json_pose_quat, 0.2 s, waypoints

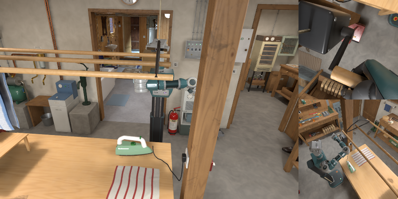R 449 360 428, 37 91 -21, 0 -23 -97, 0, tips 18 41 124, 21 49 119, 6 36 97, -10 32 90, -19 34 82. Camera 1446 15 939, -90 -6 -42, -8 100 2
{"arm": {"position": [0.449, 0.360, 0.428], "rotation": [0.611, -0.769, 0.116, -0.147], "gripper": 0.000, "thumb": [0.018, 0.041, 0.124], "index": [0.021, 0.049, 0.119], "middle": [0.006, 0.036, 0.097], "ring": [-0.010, 0.032, 0.090], "little": [-0.019, 0.034, 0.082]}}

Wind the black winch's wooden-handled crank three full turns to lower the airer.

{"arm": {"position": [0.453, 0.310, 0.438], "rotation": [0.604, -0.775, 0.118, -0.144], "thumb": [0.020, 0.063, 0.115], "index": [0.020, 0.035, 0.111], "middle": [0.006, 0.034, 0.096], "ring": [-0.007, 0.029, 0.086], "little": [-0.018, 0.034, 0.082]}}
